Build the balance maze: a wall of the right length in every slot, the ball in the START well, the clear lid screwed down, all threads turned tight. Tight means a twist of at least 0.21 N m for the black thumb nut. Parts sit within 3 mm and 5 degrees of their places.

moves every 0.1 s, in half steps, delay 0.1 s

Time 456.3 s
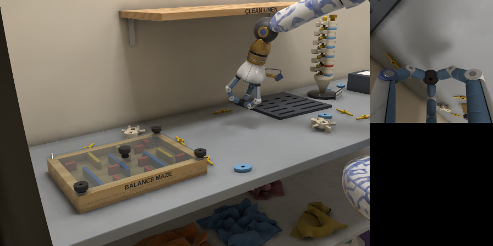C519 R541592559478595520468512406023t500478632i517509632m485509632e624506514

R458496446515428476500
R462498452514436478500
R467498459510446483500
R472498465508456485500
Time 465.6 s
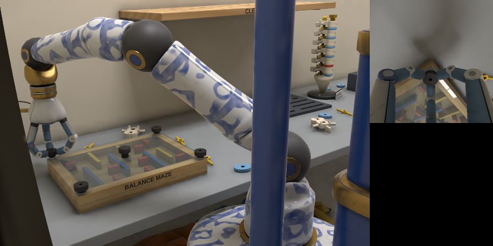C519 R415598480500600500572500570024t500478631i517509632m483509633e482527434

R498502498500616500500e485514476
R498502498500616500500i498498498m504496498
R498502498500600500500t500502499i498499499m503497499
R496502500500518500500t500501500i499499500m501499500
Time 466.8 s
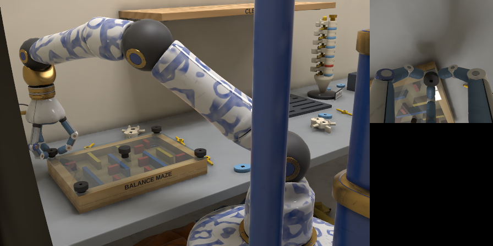C519 R414598479499600500493500600032t500475631i521511632m479511632e483526437

R500498500502384500500t500500501
R500500500502382500500i501501501m499501500
R500498500500382500500t500500501
R502498500500382500500
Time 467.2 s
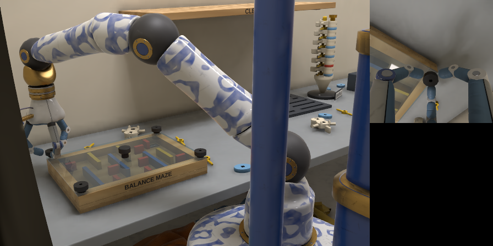C519 R414598479500600500425499566034t500475632i522512632m478513633e486524442

R500500500500382500500e506498515
R500500500500384500500
R500500500500384500500
R502498500500382500500
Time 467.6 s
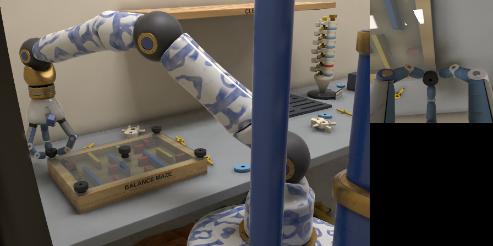C519 R414598479500600500402500482034t500475632i522512633m478513633e487524445

R500498500500382500500
R500500500500384500500
R500500500502384500500
R500500500502382502500
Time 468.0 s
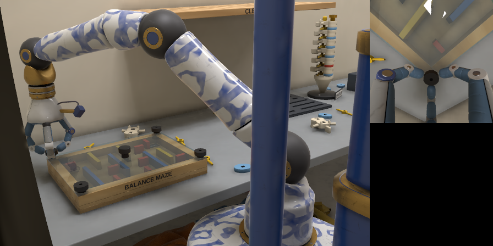C519 R414598479500600501463500407034t500475632i522512633m478513633e489523450

R500500500500382500500t500503500i497499500m502499500e506500513
R502500500500384500500t500505500i495498500m504498500
R500500498500392500500m504498500
R500498502500432500500t500503498i495497497m505497497
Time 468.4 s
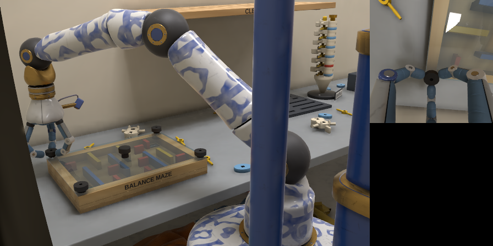C519 R414598479500600500543500410027t500479633i518512633m481511633e491523454

R500500502500476500500t500507495i489493492m511494492
Rt500510493i485489488m514492489
R500498500t500509495i487490490m512493492
R500496500500510500500t500507497i488491492m510494494
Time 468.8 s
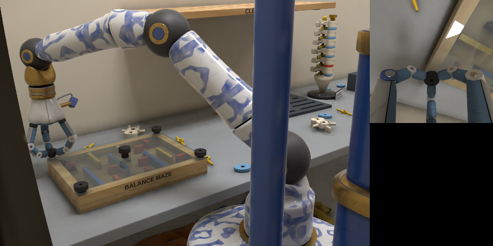C519 R414598479500600500547500412024t500480631i517511632m483510630e491523454

R500496500500550500500t500505498i491492494m508495496
R500494500500594502500t500503499i494495496m504497498
R502494500498614500500m503497498
R502496500498618500500t500503498i494496496
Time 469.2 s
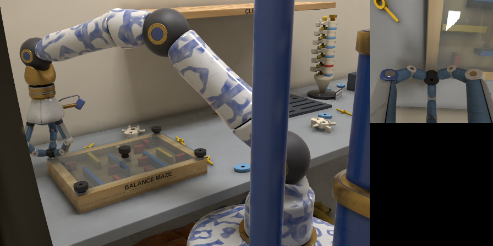C519 R414598479499600500489500401024t500480632i518510632m484510632e490523452

R500496500500618500500t500503498e491500475
R502496500500618500500t500502498i495497497m502498498
R502498500498618500500i496497497
R502498500498618500500i497498497m501499498
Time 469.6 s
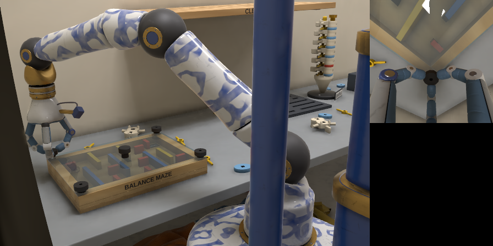C519 R414598479499600500415499447025t500479632i518510632m483510632e489523447

R500498500498616498500m502498498
R500498498498616498500i496497497m503497498
R500498498500618500500t500504498i495496496m504496497
R502496498500618500500t500505498i494496496m506496497e491504475
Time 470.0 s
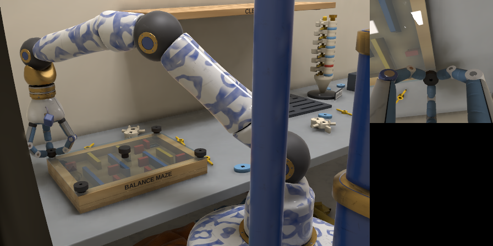C519 R414598479500600500406500533024t500479632i517510632m483510631e487524443

R502498498498618500500t500505497i494496496m506496496
R500498498500618500500t500506497i493495496m507495496
R500498498500616500500
R500498498500616500500t500505498m506495497
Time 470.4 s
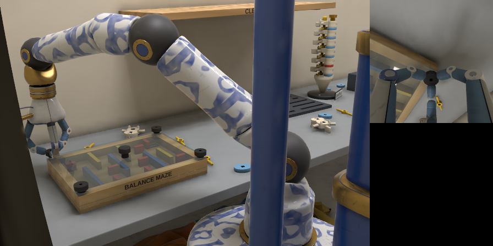C519 R414598479499600500478500597024t500480632i517510632m483510631e485525439

R500498498498618500500i494496497
R500498498498618500500t500504498i495496497m505496497e487510477
R500498498500618498500i496496497m504496497
R498500498500618498500t500503499i497496498m503496498
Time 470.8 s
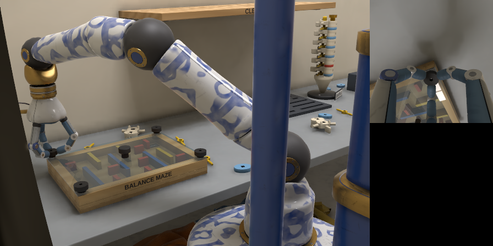C519 R414598479500600500554500584024t500480632i517511632m483510632e482527435

R498500500500618500500t500502499i498497498m502497498
R498498498500616500500m502497499
R498500498500616500500i498498499
R500500500500602500500t500501499i498498499m501498499
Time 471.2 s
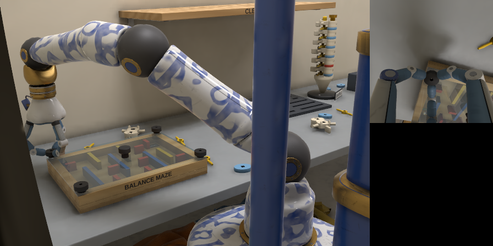C519 R414598479499600500599501511025t500480632i518511632m482511632e480529431

R500500500500518500500i499499500m500499500
R500500500500428500500t500499500i500500499m499500500e501496508
R500500500500388500500t500499500i501500500
R500500500502382500500t500498500i502500500m498501500
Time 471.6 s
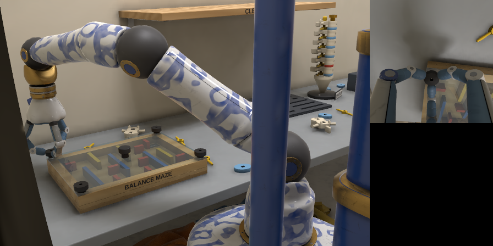C519 R414598479499600500592501539027t500479632i518513633m481511633e481529432

R500500500502382500500t500497500i503500500m498502500
R500498500500382500500t500496500m497502500
R500498502500382500500t500498500
R500500502500384502500t500499500m499500500
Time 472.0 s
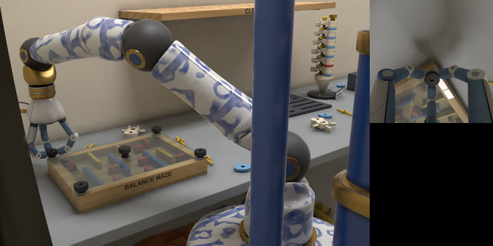C519 R414598479500600500526500596033t500475632i521512633m479513633e483526436

R500500500500384502500
R500498500502382500500t500499500e508494513
R500498500502382500500i501500500
R500500500500382500500
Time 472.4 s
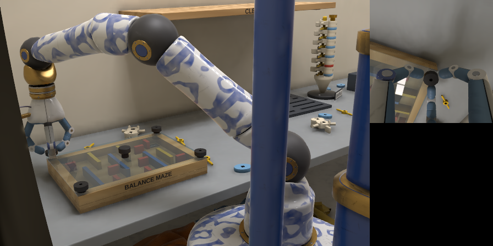C519 R414598479500600500441499581034t500475632i521513633m479513633e485524440

R502500500500384500500
R500500500500384500500
R500498500500382500500
R500498502500382500500
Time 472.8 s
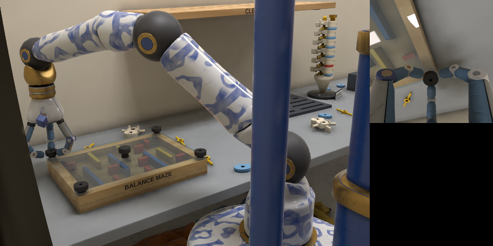C519 R414598479500600500400500504034t500475632i522513633m479513633e487523445

R502498500502382502500e507496511
R502500500502384502500
R500500498500384500500
R500500502500382500500
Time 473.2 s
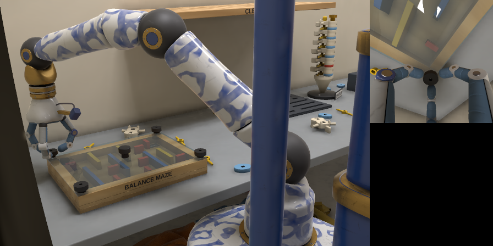C519 R414598479499600500434500425034t500475632i522513633m479513633e489523448

R500500500502382500500
R500498500502384500500t500503501i497499500m502498500
R500500500500384500500t500502500i497499499m502499499
R500500500500390500500t500507497i491495495m509495495
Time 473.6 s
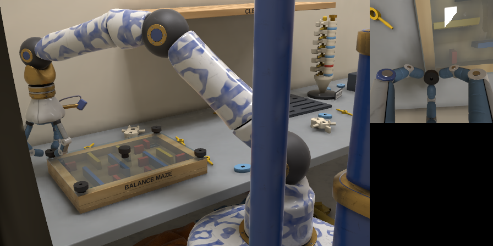C519 R414598479500600500518500402031t500476633i520512633m480512632e490523453

R502500498500432502500t500503500i497498500m503499500
R500500500500478502500t500504498i494496497m506497497
Rt500508496i488492492m511494494
R500500500500500500500t500508495m511494492
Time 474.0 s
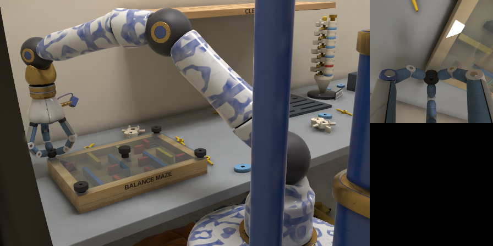C519 R414598479499600500547500412024t500480631i517511632m484509631e491523455

Rt500509496i487491492m511494494
R500498500500508500500t500506497i490493494m508495496
R500500502500550498500i492494495m507496497e492500485
R502502502500594498500t500504498m505496497
